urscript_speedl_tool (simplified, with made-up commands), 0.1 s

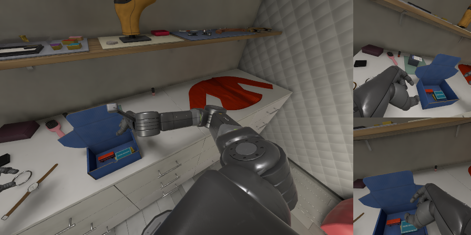R -236 389 335, -69 72 -6, -10 -1 100, 17, tips 15 24 125, 15 70 126, 7 43 74, -10 40 66, -21 39 60. L -500 391 132, 65 60 47, 59 -1 -81, 17, tips 15 -24 125, 15 -69 125, 6 -44 74, -10 -40 66, -22 -39 59. Base. Head -46 43. Camera 1412, 1 69 73, 100 -2 0

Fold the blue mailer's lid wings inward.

right: speedl(in_tool([0.003, 0.001, 0.005, 0.00, 0.00, 0.00]), a=5)
right: rq_move(209)
right: set_thumb([0.000, 0.000, 0.000])
right: set_index([0.000, 0.000, 0.000])
right: set_middle([0.000, 0.000, 0.000])
right: set_ring([0.000, 0.000, 0.000])
right: set_little([0.000, 0.000, 0.000])
left: speedl(in_tool([-0.005, -0.004, -0.002, 0.00, 0.00, 0.00]), a=5)
left: rq_move(211)
left: set_thumb([0.000, 0.000, 0.000])
left: set_index([0.000, 0.000, 0.000])
left: set_middle([0.000, 0.000, 0.000])
left: set_ring([0.000, 0.000, 0.000])
left: set_little([0.000, 0.000, 0.000])
set_base([0.027, 0.053, -0.26])
set_head([0.00, 0.00])
